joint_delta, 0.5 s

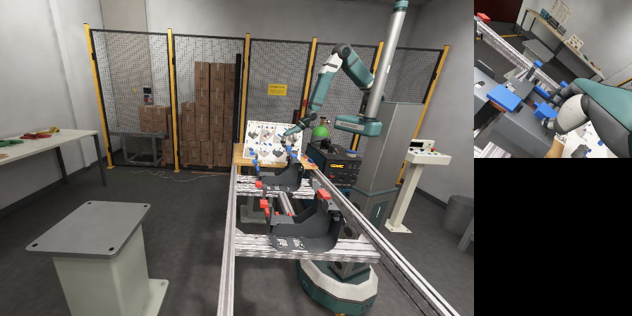R joints -69 41 128 -27 5, 215 445 182, -5 3 -100, 43 90 1, 17, tips 15 30 125, 21 62 126, 4 63 125. Torso joints 937. Base. Camera -752 1220 517, 86 -38 -34, -39 -92 5

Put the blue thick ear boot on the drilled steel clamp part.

R500508497499500485t502521493i499487495m501493497 T499 B500500500
